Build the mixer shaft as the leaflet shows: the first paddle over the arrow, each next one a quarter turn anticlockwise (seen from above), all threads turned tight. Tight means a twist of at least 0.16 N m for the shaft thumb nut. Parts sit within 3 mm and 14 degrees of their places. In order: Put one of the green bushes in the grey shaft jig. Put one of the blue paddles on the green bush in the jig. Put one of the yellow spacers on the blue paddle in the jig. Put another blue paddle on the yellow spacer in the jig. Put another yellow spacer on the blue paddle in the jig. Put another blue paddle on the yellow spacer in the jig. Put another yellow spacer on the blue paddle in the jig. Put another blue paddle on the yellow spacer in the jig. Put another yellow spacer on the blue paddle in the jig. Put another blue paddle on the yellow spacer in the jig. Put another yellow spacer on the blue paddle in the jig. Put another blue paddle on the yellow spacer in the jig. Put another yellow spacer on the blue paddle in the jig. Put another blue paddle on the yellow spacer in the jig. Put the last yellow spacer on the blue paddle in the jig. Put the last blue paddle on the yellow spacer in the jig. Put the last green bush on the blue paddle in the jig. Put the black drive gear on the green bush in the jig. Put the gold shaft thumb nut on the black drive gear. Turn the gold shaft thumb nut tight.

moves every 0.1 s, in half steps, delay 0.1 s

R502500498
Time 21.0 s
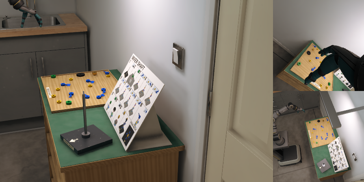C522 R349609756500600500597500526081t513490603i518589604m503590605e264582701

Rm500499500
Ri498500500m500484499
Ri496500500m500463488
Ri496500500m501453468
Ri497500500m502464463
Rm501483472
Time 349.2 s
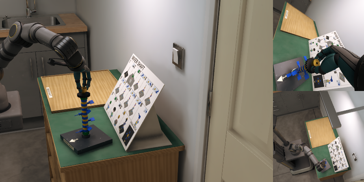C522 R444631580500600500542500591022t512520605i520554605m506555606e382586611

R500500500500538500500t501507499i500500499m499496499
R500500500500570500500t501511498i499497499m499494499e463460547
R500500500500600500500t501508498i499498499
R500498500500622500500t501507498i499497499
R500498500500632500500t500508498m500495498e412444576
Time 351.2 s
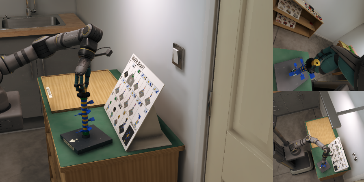C522 R444631580500600500453500412018t512523604i520554605m506555606e392610649

Rt500506499i499497499m500493498
Rt500507499i499496499m500493498
R497498504502504500500t500509498
Rt500511497m499493497
Rt499511497
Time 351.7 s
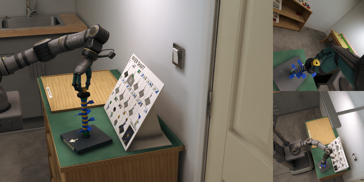C522 R444631580500600499435499424019t513522605i520554605m506554606e396611640

Ri499495499
R498498502500490500500t499505499i500498499m500496498
R498498502500476500500t500499500i500499500m501500500
R498500502502446498500t500499500i500501500m500501500e477496559
R500500502502412498500t500498500i500502500m500502500
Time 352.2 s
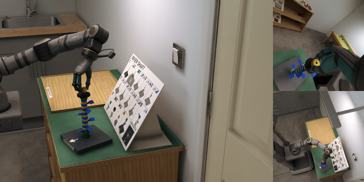C522 R444631580500600499440499420020t514522605i520554605m506555606e395611641

R500500502502382500500t499498500i500502500m500502500
R500498502500366500500t499497500i500503500m500503500e424450590
R500500502498360500500t499497500i500505500m500507500
R498500500498360500500i499505499m500506499
R498502498498362500500i500503500m500503500
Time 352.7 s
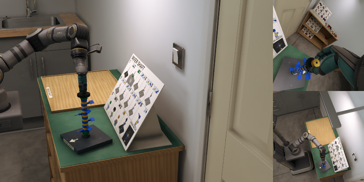C522 R444631580500600501518501402029t513518605i520560606m506560606e384604657

R498504498498362500500e405368446
R500504498498362498500m500499500
R500504500500362498500i500499500
R500502500500362500500e439412352
R500496500498360498500e476452363
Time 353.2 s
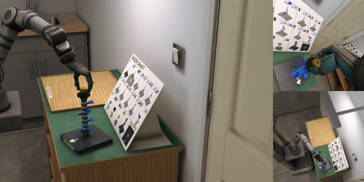C522 R444632580499600501590502457031t513517605i520561606m506562605e366579646

R502490500499360496500
R502490500501360496500
R500494498500360498500
R500500498502360498500e594560421
R498502498502368500500
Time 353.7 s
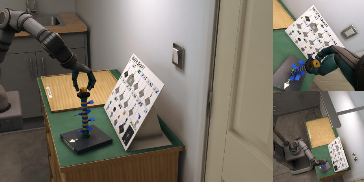C522 R444630580500600499587501550031t513517605i520561605m506562605e369575624

R498504498504386501500
R498504498504416501500
R498504500502450500500
hold
hold
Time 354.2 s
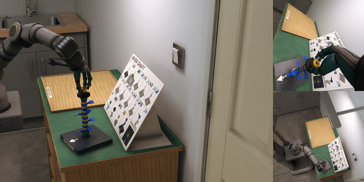C522 R444631580500600500539500592031t513517605i520561605m506562605e382587611

R500500500
hold
Rt500503500i500497500m500497500
R500498500500504500500t500506500i500494500m500495500
R500498500500506500500m500495500
R500498500500510500500t500505500i500494500m500495500
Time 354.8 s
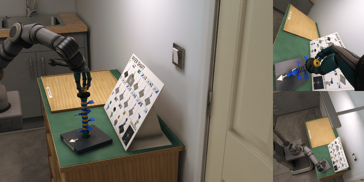C522 R444631580500600500538500593024t513521605i520557606m506558605e382587610

R502500502500510500500t500500499i500494500m500495500
R502500502500508500500t500501499i500498499m500499499
R502500500500510500500t501506499i499498499m500498499
R500500500500520500500t501512497i499497498m500497498
R500498500500538500500t501513497i499496499m500496499
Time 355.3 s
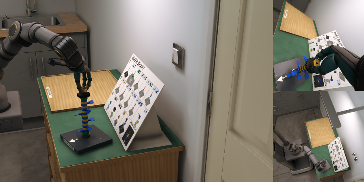C522 R444631580500600500544500590021t513522604i520554605m506556605e381586611

R500498502500570500500e461460547
R502498502500600500500i499495499
R502498502500622500500m499495498
R500498500500632500500t502511497
R500500500500636500500e413454572
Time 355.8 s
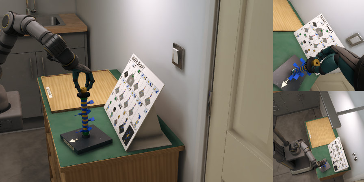C522 R444631580500600500586501552019t512523604i520554605m505555605e373578620

R500500500500636500500
R500502500500636500500e469502603
R500500500498636498500
R500498500498636498500
R500496500496636499500e576612645
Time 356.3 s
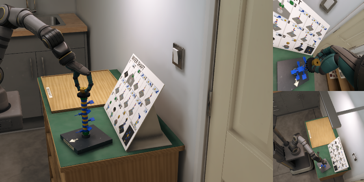C522 R444631580499600501592502461018t512524604i520555605m505555605e362574637

R500496500496636499500i499493498
R500496500496636501500
R500496500498638500500
R500498500498638500500
R500498500498638500500e588588450
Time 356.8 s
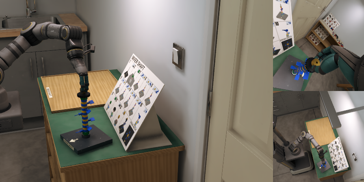C522 R444631580500600501523501403019t513524604i520555606m505555605e379597658

R498498500498634500500
R498498500498620500500
R498498500500600502500
R498498500500566502500
hold
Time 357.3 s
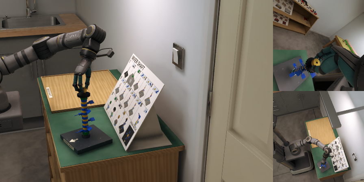C522 R444631580500600500443500418018t513524604i520555605m505555605e394610645

hold
hold
hold
hold
R498498502500484498500t501505499i499496499m500498499
R498498502500464498500t499500500i500499500m500500501
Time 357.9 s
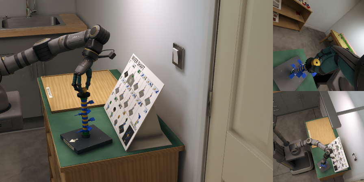C522 R444631580499600500435499424018t513524604i520555605m505555605e396610640

R498498502502428498500t500499500i500501500m500501500e467490576
R500498502502396500500t499499500i500502500m500502500
R500498500500374500500t500498500i500502500m500503500
R500498500498364500500t500497500i500502500m500503500e418436577
R498500500498360500500t500497500i500503500m500504500
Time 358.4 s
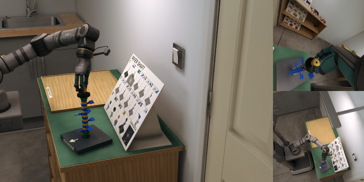C522 R444631580500600501479501402023t513522604i520558606m505557605e389607653

R498502500498360500500t500497500i500503500m500503500
R498502500498362500500
R498502498498362500500e403368417
R500504498498362500500
R500504498500362500500m501500500
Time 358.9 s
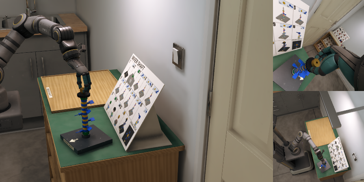C522 R444631580499600501568501427030t513518604i520561606m505561605e370585653

R502498498500362498500e457436352
R502492500501360496500
R502488500501360496500e544510407
R502492500501360496500e576534424
R502498498500360498500e594554427
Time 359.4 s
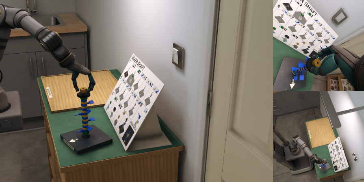C522 R444631580498600500599502513030t513518604i520561606m506561605e363573627

R500502498502362498500
R498504498504376501500
R496504497504398501500
R496502497502434500500
R498502500502466500500
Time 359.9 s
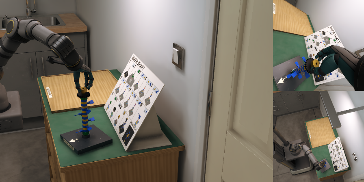C522 R444631580500600499551500586030t513518604i520561606m506561605e380584613

hold
hold
hold
hold
R500500500500504500500t500504501i500493500m500495500
R502500500500506500500
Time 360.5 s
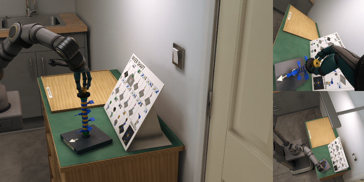C522 R444631580500600500538500593030t513518604i520561606m506561605e382587610

R502500500500508500500t500505500i499493500m500495500
R502500500500508500500t500506500i499493500m500495500
R500498500500508500500t500501500i500493500m500494500
R500498500500510500500t500504499i500497499m500498499
R500500500500522500500t501508497i499496498m499497498
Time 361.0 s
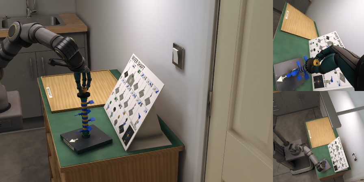C522 R444631580500600500542500591020t513521605i520553607m506555606e381586611

R500500498498538500500t501513496i499496497m499496497
R500498500498570500500i499495498e460460549
R500498500498600500500t501512497i499494498m500494498
R500498500500622500500
R500498500500632500500t501508498i499495499m500496499
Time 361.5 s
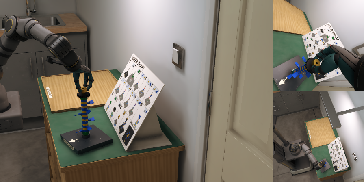C522 R444631580500600499569500572018t513523604i521553605m505555605e376580617

R500498500500634500500e409452568
R500500500500636500500t502509498m500495498
R500502500500636500500t502510498i499494498m500494498e466498596
R500500500498636498500t502511498i498493498m500493498
R500496500498636498500
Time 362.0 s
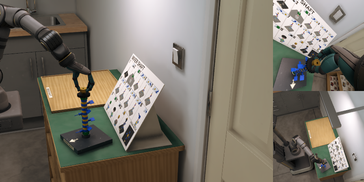C522 R444631580499600501599501488018t512524604i521553606m506556605e361572631

R500496500496636499500e577610649
R500496500496636499500
R500498500496636501500
R500498500498636502500
R498498500498636502500
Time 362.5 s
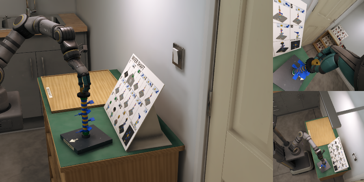C522 R444631580500600501549501413018t513524605i520554606m506556606e374591657

R498498500498638502500e592590455
R498498502498636500500
R498500502498622500500
R496498501500600500500
R496498501500564502500
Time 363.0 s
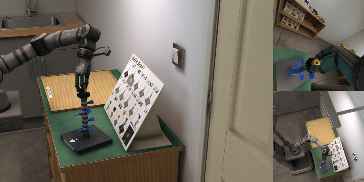C522 R444631580500600500460500409018t513524605i520554606m506556606e391608649

R498498502500534500500
hold
hold
R498498502502500500500
hold
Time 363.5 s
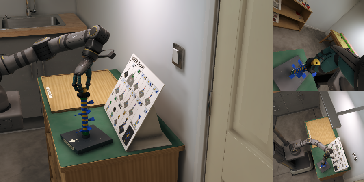C522 R444631580500600499435499424018t514524605i520554606m506555606e395609640

Rt499510497m499493497
hold
R497498504500490500500t499505499i499496499m500497499
R497498504500476500500t500501500i500501500m501500500e489502531
R499498504500446500500t500499500m501501500
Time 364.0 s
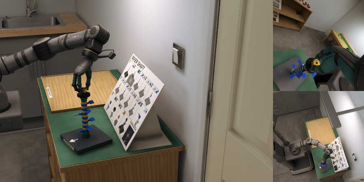C522 R444631580500600500436500423019t514523605i520554606m506555606e395609640

R500498502502412500500t500499500i500502500m500502500
R500498502502382500500t499498500i500502500m500503500e435464596
R500500502500366500500t500497500i500502500m500503500
R498500500498360500500t499495500i499507499m500506500
R498502500498360498500m499504500
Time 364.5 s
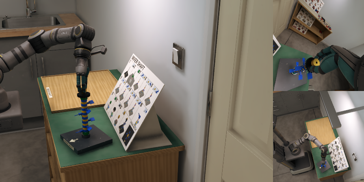C522 R444631580500600501497501400026t514520605i520558606m506559606e387605654

R498502500498360500500i500504499m499502499e400378481
R498504500498362500500t499499500i501500500
R498504498498362500500i500498500m500499500
R498504498500362500500e414388354
R500502498500360500500
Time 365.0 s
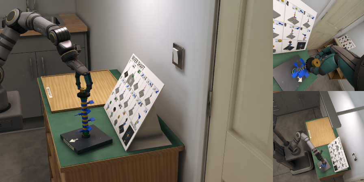C522 R444631580499600501581501441032t513517605i520562605m505562605e367581650

R502496500500360498500e481462368
R502490500499360496500
R502490500501360496500
R502496500503360496500
R502500498502360498500e600564426
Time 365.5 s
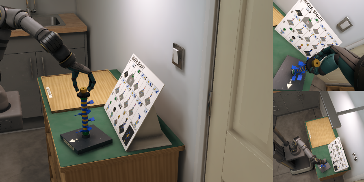C522 R444631580499600499595501532032t513517605i520561605m505561606e364573625

R500504498504368501500
R498504498504386501500
R496504499504416501500
R496502499502450500500
hold
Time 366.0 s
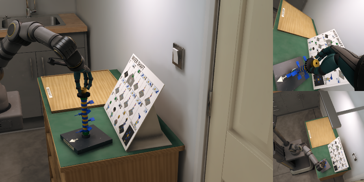C522 R444631580500600500543500590032t513517605i520561605m505561606e380585612

hold
hold
hold
R502500500500504500500t500504500i500497500m500497500
R502500500500506500500t500507500i500495500m500494500
R502500500500510500500
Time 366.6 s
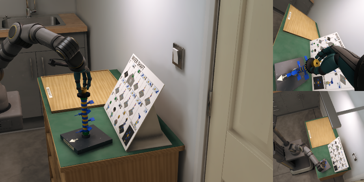C522 R444631580500600500538500592029t513519605i520560605m505560606e382587610

R500500500500510500500t499506500i500495500m500494500
R502500500500508500500t499501499i500495500m500494500
R502500502500510500500i500495500m500499499
R502500500500520500500t500503499i500499500m500498499
R500500500500538500500t501509498i500499499m500497498
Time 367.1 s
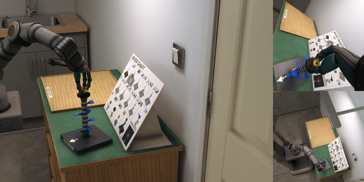C522 R444631580500600500544500590021t513520605i520553606m505554606e381586611

R500500500500570500500t501514498i500498499m500495499
R500498500500600500500t501512498e438444564
R500498502500622500500t501510498i499497499
R500500502500632500500t501511497i499496499m499494498
R500500500500636500500t501512497i499495499e408452565
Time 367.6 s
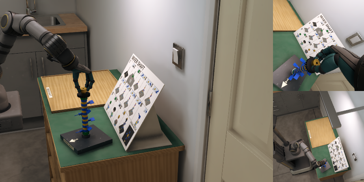C522 R444631580500600500586500551019t512523605i520554605m506555606e372577619

R500500500500636500500t502513496m499493497
R500502500500636500500m500492497e461494589
R500500500498636500500
R500498500498636500500t502511497i499494498
R500496500496636499500
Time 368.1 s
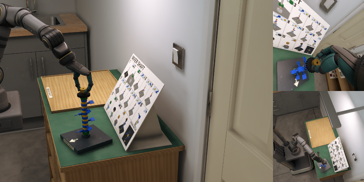C522 R444632580499600501592502461018t513524604i520554606m505555606e360572635

R500496500496636499500e595630627
R500498500496636499500
R500498500496636499500
R500498500498638500500t500510497i499494498m500492497
R500498500498638500500t500508498i499495498m500493497
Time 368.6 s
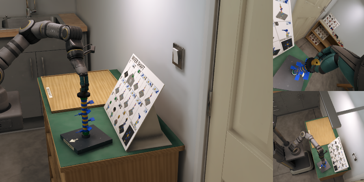C522 R444631580500600501523501403018t513524605i520554605m506555606e377595658

R500498500498634500500t500509498e586570426
R498500500498620502500t501510497m499492497
R498500502500600502500t501512497i499494499
R498498502500566500500t502512497
R498498502t501508498i499496499m500494498
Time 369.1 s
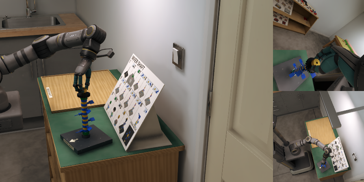C522 R444631580500600500443500418018t513524605i520554605m506555606e393609645

Rt501509498m500493498
Rm500494498
Rt500510498i499495499
Rt500511497m499493497
R500498502502490500500t500506499i499497500m500496499
R500500502502476500500t500499500i500500499m501500500
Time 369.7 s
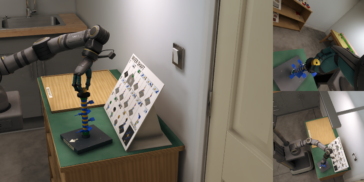C522 R444631580500600499435500424018t514523605i520554605m506555606e395609640

R500500502502448500500i500501500m500501500
R500500502500412500500t500498500i500502500m500502500e455480584
R500500502500384500500t499498500i500502500m500502500
R500498500498366500500t500497500i500502500m500503500
R498498500498362500500t499496499i500505499m500506499e409420557
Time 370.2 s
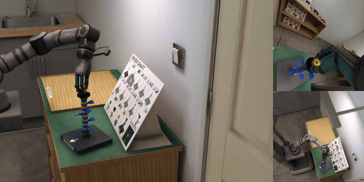C522 R444631580500600501478501402024t514521605i520558606m506558606e390606651

R498500500498360500500m499505499
R498502500498360500500i500503500m499502499
R498504500498362500500
R500504498500362500500m500499500e400372382
R500504498500362500500
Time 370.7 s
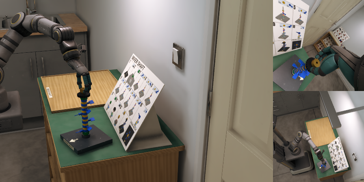C522 R444631580499600501568501427032t513517604i520562605m505562605e370585654

R500502498500360500500e442428346
R500494500499360496500
R502490500499360496500
R502490500501360496500
R502496498502360498500e594548435
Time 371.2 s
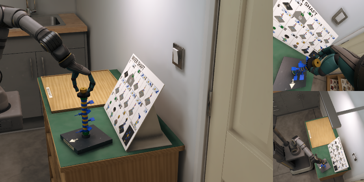C522 R444632580499600499599501513032t513517604i520562605m505562605e360572627

R502500498504360499500
R500502498504368501500
R498504500504386501500
R496504499502416500500
R498504500502450500500
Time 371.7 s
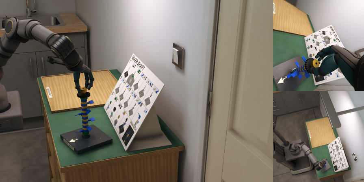C522 R444631580500600499551501586032t513517604i520562605m505562605e378582613

R498502500
hold
hold
hold
R500500500500504500500t500502500i500497500m500497500
R500500500500506500500t500504500i500495500m500495500
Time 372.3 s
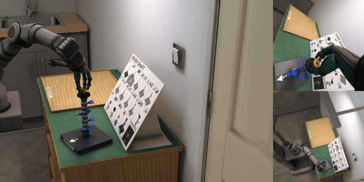C522 R444631580500600500538500593032t513517604i520562605m505561605e381586609

R500498500500508500500i500495500m500495500
R502498500500510500500t499503501i500495500m500495500
R502498500500510500500t499503501i500495500m500495500
R502500500500510500500t500504500i500495500m500495500
R500500500500520500500t500500499i500494500m500500499
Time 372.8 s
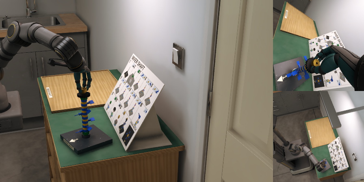C522 R444631580500600500543500590021t513521605i521555606m505555606e381585610

R500500500500536500500t500505499i499498500m500498499e482478528
R500500500500570500500t501509498i499497499m500496498
R500500500500600500500t501510498
R500498500500622500500i499497498
R500500500500632500500i499496498m500495498e405442567
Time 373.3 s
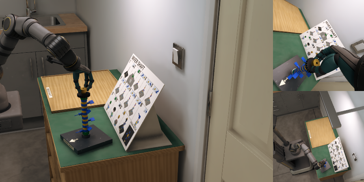C522 R444631580500600500575500566019t512522604i520553606m506554605e375580616

R500500500500636500500t502510498
R500500500500636500500i499495499m499494498e420468563
R500502500500636500500t503511498i499494499e456490582
R500500498498634500500m499492498
R500498500496634499500i499493498
